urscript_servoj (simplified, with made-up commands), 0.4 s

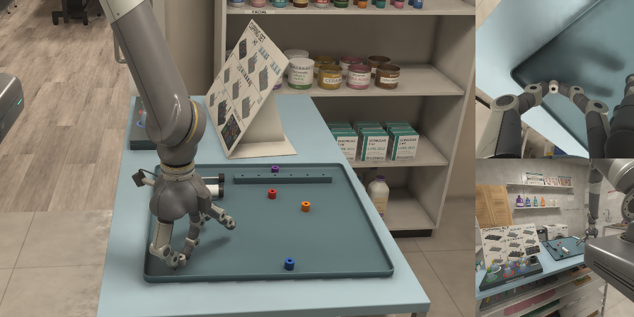R joints 12 42 -17 109 15 37 -108, 524 -225 32, 2 2 -100, 62 78 3, 13, tips 0 -21 175, 30 120 161, 0 15 177, -30 122 160. Torso joints 834. Base. Camera 546 -1118 703, 8 88 -46, 100 -7 3
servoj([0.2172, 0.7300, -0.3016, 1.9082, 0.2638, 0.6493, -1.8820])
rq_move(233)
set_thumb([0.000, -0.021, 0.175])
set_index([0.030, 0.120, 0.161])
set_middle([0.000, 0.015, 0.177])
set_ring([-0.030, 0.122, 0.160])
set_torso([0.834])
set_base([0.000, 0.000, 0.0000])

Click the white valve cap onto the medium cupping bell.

servoj([0.0646, 0.6253, -0.3430, 2.0001, 0.2455, 0.6655, -1.7726])
rq_move(255)
set_thumb([0.000, -0.005, 0.169])
set_index([0.030, 0.108, 0.170])
set_middle([0.000, -0.007, 0.167])
set_ring([-0.030, 0.109, 0.170])
set_base([0.000, 0.000, -0.0003])
